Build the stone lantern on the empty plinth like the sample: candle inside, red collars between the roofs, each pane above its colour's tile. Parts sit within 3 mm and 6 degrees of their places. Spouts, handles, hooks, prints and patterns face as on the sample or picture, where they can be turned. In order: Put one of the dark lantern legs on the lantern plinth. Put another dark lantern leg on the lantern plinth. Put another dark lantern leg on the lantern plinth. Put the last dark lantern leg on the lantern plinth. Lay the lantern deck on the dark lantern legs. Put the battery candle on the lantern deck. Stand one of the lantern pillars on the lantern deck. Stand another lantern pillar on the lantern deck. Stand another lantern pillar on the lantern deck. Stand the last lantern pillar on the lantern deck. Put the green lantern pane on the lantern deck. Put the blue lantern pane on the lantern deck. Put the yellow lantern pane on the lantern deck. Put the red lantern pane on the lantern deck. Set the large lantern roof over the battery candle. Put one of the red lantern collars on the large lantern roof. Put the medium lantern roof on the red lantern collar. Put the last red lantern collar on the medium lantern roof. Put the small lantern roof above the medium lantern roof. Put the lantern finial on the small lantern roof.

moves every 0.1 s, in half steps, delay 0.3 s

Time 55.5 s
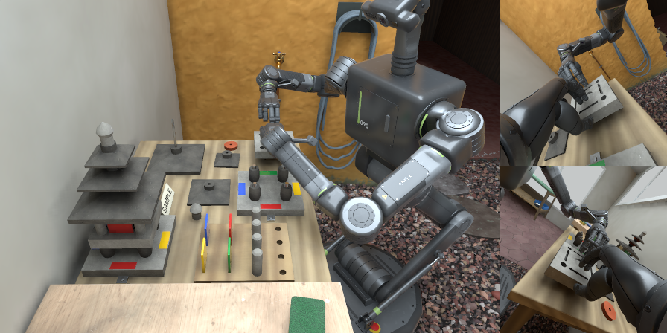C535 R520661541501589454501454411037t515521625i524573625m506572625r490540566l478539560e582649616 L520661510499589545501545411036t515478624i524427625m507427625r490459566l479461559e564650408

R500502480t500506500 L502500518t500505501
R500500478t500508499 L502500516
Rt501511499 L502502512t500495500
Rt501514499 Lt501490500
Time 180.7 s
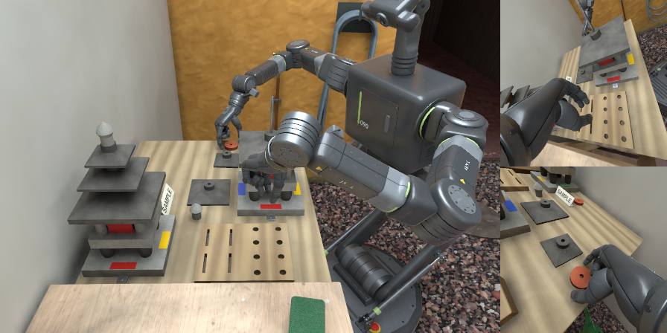C535 R481674539518594471414500449042t515508624i515586625m506544574r490540566l478539560e548617620 L509627405500600500546500411020t515471625i523436625m507436625r490460566l479461559e585612373

Rt500503500i501496500
Rt500507499i501492499m500500497r500500498l501500498
Rt500512498i501487498r500500497
Rt500513498i501487498m500500497l501500497
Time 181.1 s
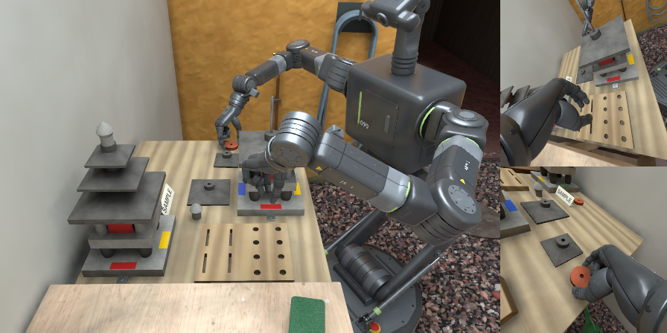C535 R481675539517594471414500449030t516516624i515578625m506544574r490540566l478539560e548617620 L509627405500600500546500411020t515471625i523436625m507436625r490460566l479461559e585612373

Rt500514498i501485498m500500497r500500497
Rt501514498m500500497r500500497l500500497
R502498500m500500497r500500497
R502494500m500500497r500500497l500500498
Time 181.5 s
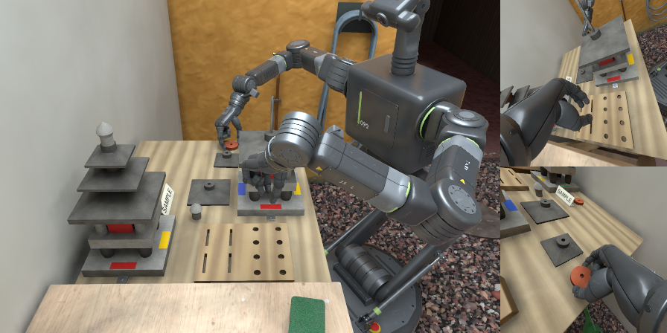C535 R481675539517594471414500449028t515517624i515577625m506544571r490540563l479539557e548617620 L509627405500600500546500411020t515471625i523436625m507436625r490460566l479461559e585612373

R504486500m500500497r500500497l500501498
R504468496
R506450488t501515498m500500497r500501498l500501498
R510426478
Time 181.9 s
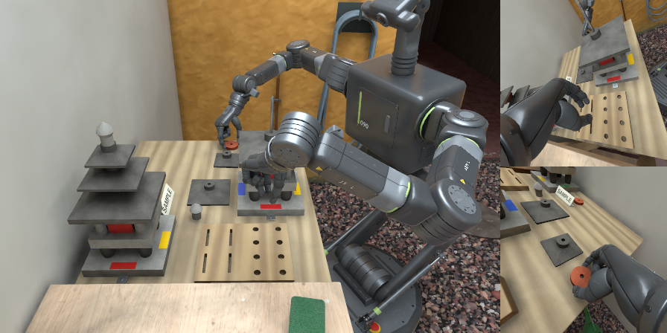C535 R481674539518594471414500449028t515517624i515576625m506544567r490540560l479540554e548617620 L509627405500600500546500411020t515471625i523436625m507436625r490460566l479461559e585612373

R516408468
R520394460m500501498r499501499l500501499
R520394456
R522394452
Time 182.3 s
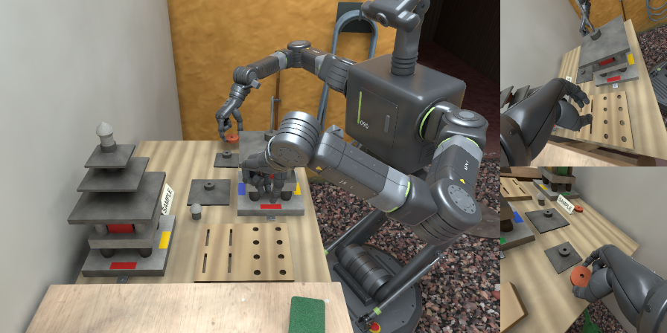C535 R482663536517594471414500449028t516517624i515576625m506544564r491541558l479541552e549617620 L509627405500600500546500411020t515471625i523436625m507436625r490460566l479461559e585612373

R522398450r500501499
R524398448
R526400446
R528402442
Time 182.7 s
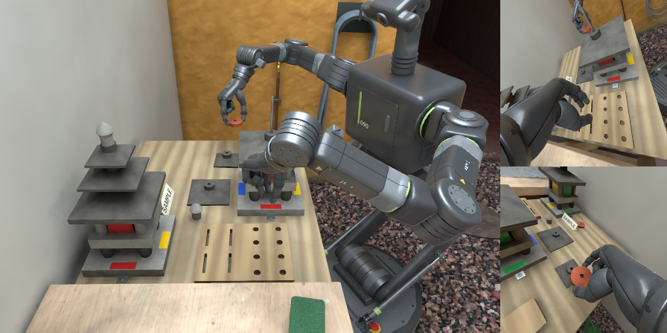C535 R486643527517594471414500449028t516517624i515576625m506545562r490541557l478542552e543614618 L509627405500600500546500411020t515471625i523436625m507436625r490460566l479461559e585612373

R528404440e452444464
R528408438
R530406436498500500500
R534412430
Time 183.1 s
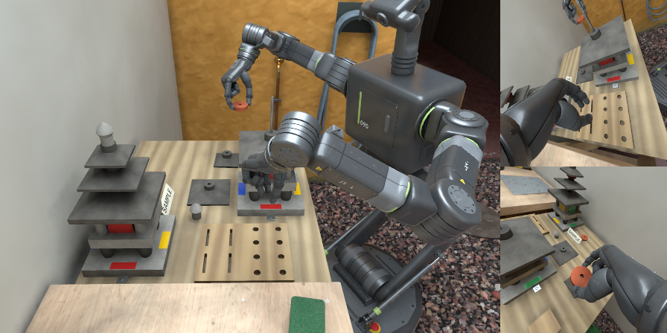C535 R491623516517594471414500449028t516517624i515576625m506545562r490542556l478542551e533607612 L509627405500600500546500411020t515471625i523436625m507436625r490460566l479461559e585612373

R536414428
R536420424e468420436
R538426420e476418432
R542436414
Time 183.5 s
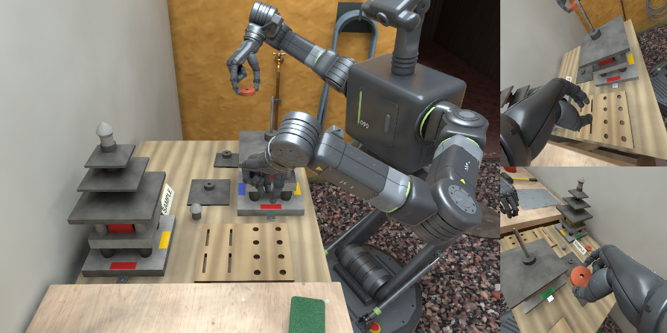C535 R497605503517594471414500449028t516517624i515576625m506545562r490542556l478542551e523594603 L509627405500600500546500411020t515471625i523436625m507436625r490460566l479461559e585612373

R545446408
R545464406
R545484408e490444422
R536506428
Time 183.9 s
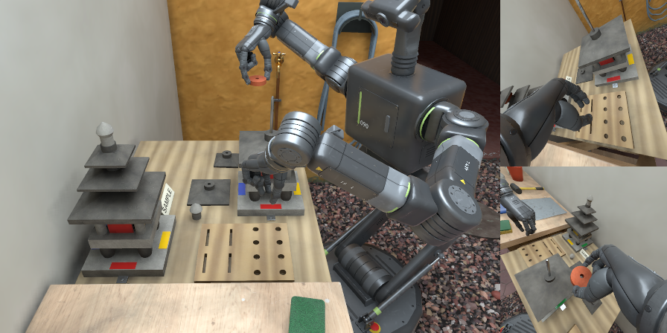C535 R504591487517594471414500449028t516517624i515576625m506545562r490542556l478542551e517578589 L509627405500600500546500411020t515471625i523436625m507436625r490460566l479461559e585612373

R526518452
R512520478
R506514494
hold
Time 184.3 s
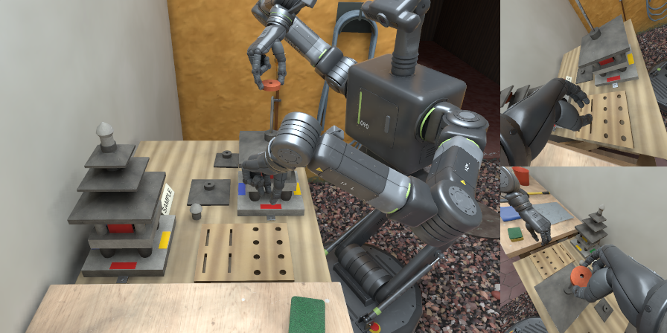C535 R512590470517594471414500449028t516517624i515576625m506545562r490542556l478542551e515566574 L509627405500600500546500411020t515471625i523436625m507436625r490460566l479461559e585612373

hold
hold
hold
hold
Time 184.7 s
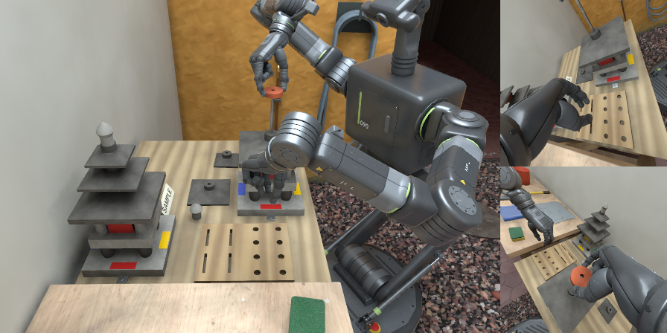C535 R513592468517594471414500449028t516517624i515576625m506545562r490542556l478542551e514566571 L509627405500600500546500411020t515471625i523436625m507436625r490460566l479461559e585612373

hold
R500500504
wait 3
R502506502
R502516502
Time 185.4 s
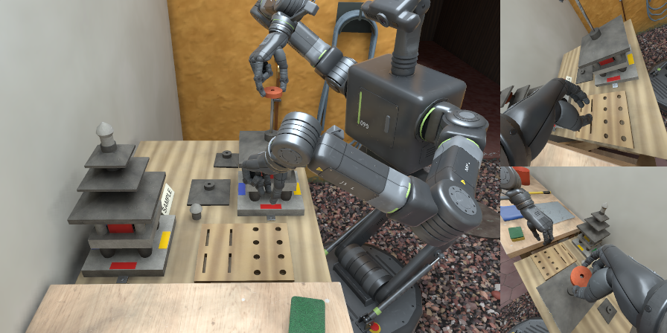C535 R513593468517594470414500449028t516517624i515576625m506545562r490542556l478542551e514566572 L509627405500600500546500411020t515471625i523436625m507436625r490460566l479461559e585612373

R502530502
R502540500
R502554502
R502566502e490520506
R502572502e490520504
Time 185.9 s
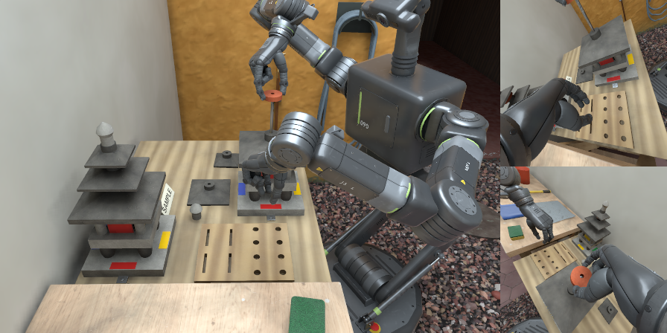C535 R513596468517594470414500449028t516517624i515576625m506545562r490542556l478542551e513568572 L509627405500600500546500411020t515471625i523436625m507436625r490460566l479461559e585612373

R502570500e488520502
R502564500
R502550502
R502532502
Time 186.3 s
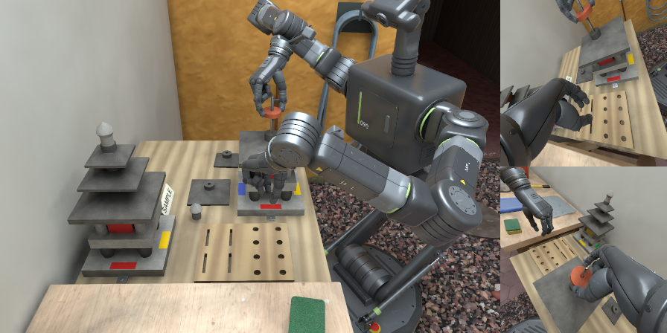C535 R513609468517594471414500449028t516517624i515576625m506545562r490542556l478542551e511572573 L509627405500600500546500411020t515471625i523436625m507436625r490460566l479461559e585612373

R502516502
hold
hold
hold
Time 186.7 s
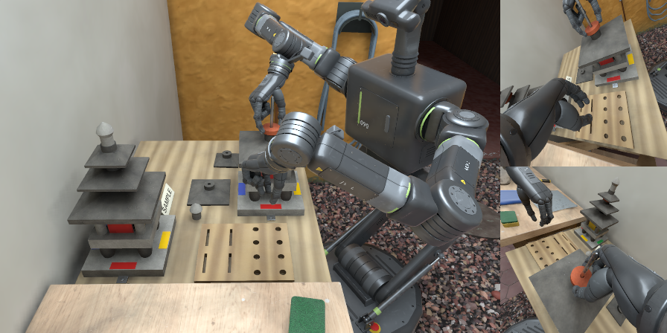C535 R513620468517594470414500449028t516517624i515576625m506545562r490542556l478542551e509575573 L509627405500600500546500411020t515471625i523436625m507436625r490460566l479461559e585612373

Rt501507499i501492499
Rt499500500i500500501
Rt500499500i500501500
R502496500t500499500i500502500
R502492500t500498500i500502499
R500486502t500497500i500503500
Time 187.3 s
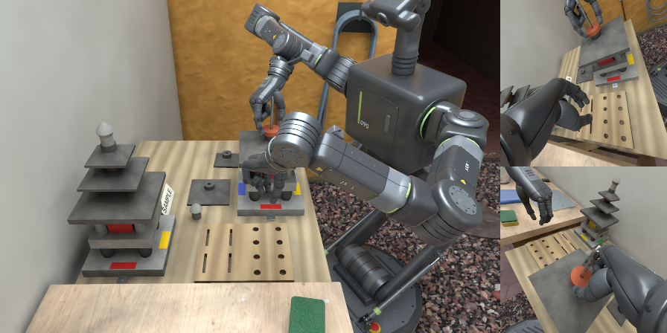C535 R513620468517594470414500449030t516517624i515577626m506545562r490542556l478542551e509576573 L509627405500600500546500411020t515471625i523436625m507436625r490460566l479461559e585612373

R494476504t500492500i500507500m500499504r500500503l500499501
R480470506m500499506r500499504l501497503
R450470510m500501507r500497505l501498505
R422478514m500500506r500499505l500500504e502514518
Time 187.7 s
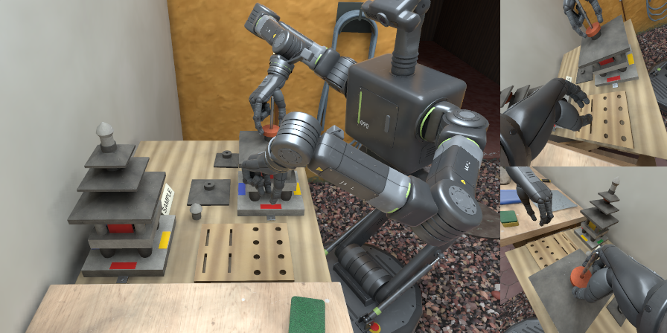C535 R513619468517594470414500449033t515514624i515580625m506545562r490542556l478542551e509575573 L509627405500600500546500411020t515471625i523436625m507436625r490460566l479461559e585612373

R400496515m500500506r500499504l500500503
R394518513r500501503
R398544509r500500502l500500502
R408564507r500500502
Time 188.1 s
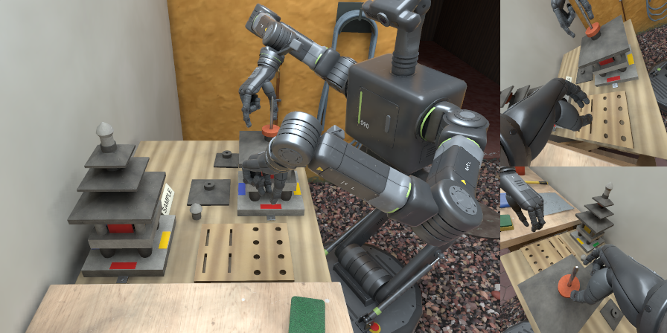C535 R503614470518594471414500449043t516508624i515586626m506545570r490540562l479539556e509577576 L509627405500600500546500411020t515471625i523436625m507436625r490460566l479461559e585612373

R422578504l500500502e484538498
R434590500e484536494
R448598498e482538486
R458606498e480546486
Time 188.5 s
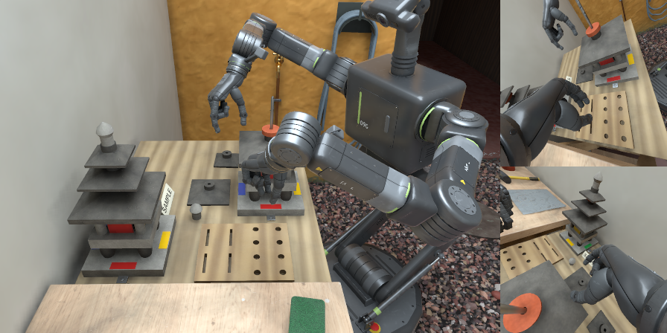C535 R482622472518594471414501449043t516507624i515586626m506544574r490540565l478540558e507585577 L509627405500600500546500411020t515471625i523436625m507436625r490460566l479461559e585612373

R470610498l501500500e484542486
R480604498
R490586498
R496562500
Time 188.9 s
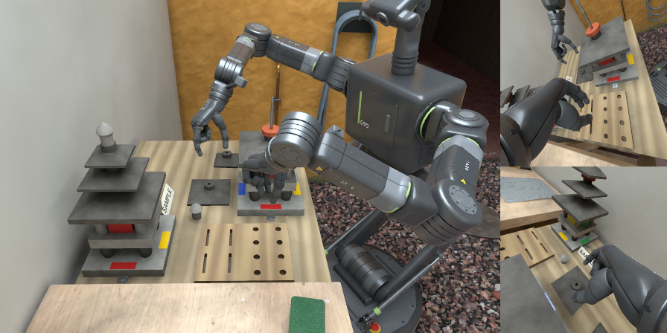C535 R471641472518594471414501449043t516507624i515586626m506544574r490540566l478539559e503592575 L509627405500600500546500411020t515471625i523436625m507436625r490460566l479461559e585612373

R500536500
R502518500
R502506500
hold
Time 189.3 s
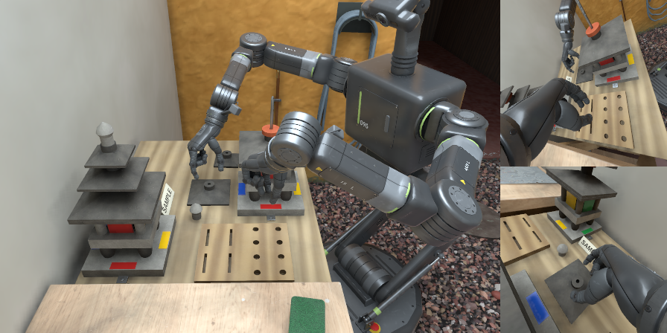C535 R467660471518594471414500449043t516507624i515586626m506544574r490540566l479539559e501600573 L509627405500600500546500411020t515471625i523436625m507436625r490460566l479461559e585612373

hold
hold
R502512500t499505500i500495500
R504530500t499511500i500490500
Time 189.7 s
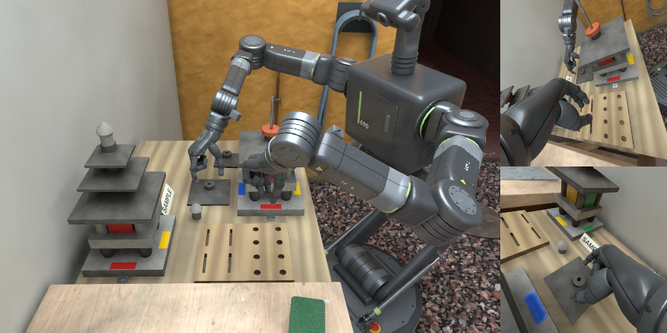C535 R467663471518594470414500449043t516507624i515586626m506544574r490540566l479539559e501601573 L509627405500600500546500411020t515471625i523436625m507436625r490460566l479461559e585612373

R504538500t499511500i500489500
R502530502t500510500i500488500
R502516502t500509500i500487500
Rt500509500i500494500
Rt500509500i500493500
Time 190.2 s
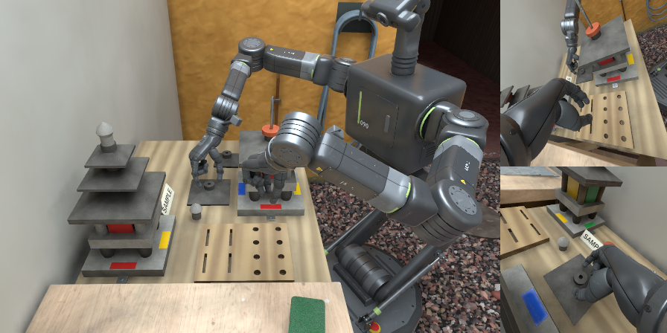C535 R467667471518594471414500449030t515516625i515578626m506544574r490540566l479539559e500603573 L509627405500600500546500411020t515471625i523436625m507436625r490460566l479461559e585612373

R504500500t501501499i501494498
Rt501506498i502487497m500500498r500501498l500500498
Rt501512496i503482494m500500497r500500497
Rt500515496i502484495m500500497l501500497
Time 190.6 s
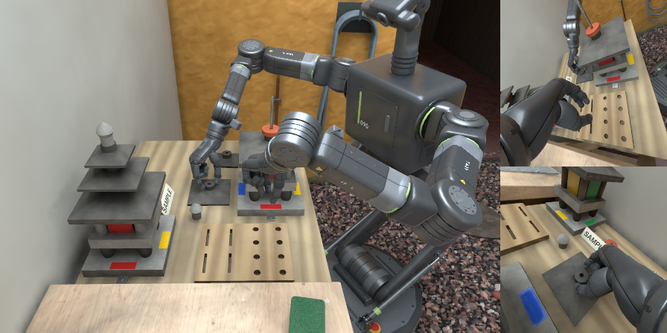C535 R467670471518594470414500449018t515524625i515570626m506544574r490540566l479539559e500605573 L509627405500600500546500411020t515471625i523436625m507436625r490460566l479461559e585612373

Rt500517496i502483496m500500497r500500497
Rt500516496i502484496m500500497r500500497l501501498
Rm500500497l500500498
Rt501517495m500500497r500500497l500500498
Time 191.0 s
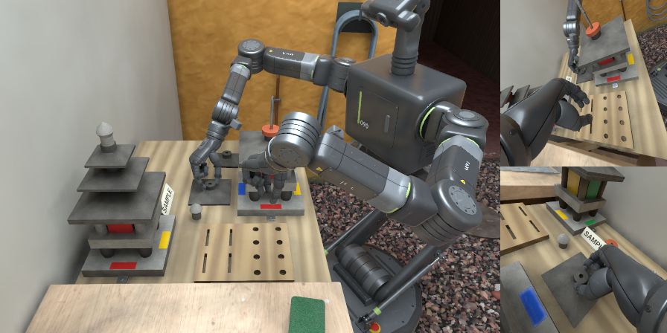C535 R467670471518594470414500449016t516524624i515566625m506544571r490540563l479539557e500605572 L509627405500600500546500411020t515471625i523436625m507436625r490460566l479461559e585612373

Rt501516496m500500497l500500498
R502496500
R502488500m500500497r500501497l500501498
R502472500t501517496m500500497e502484502
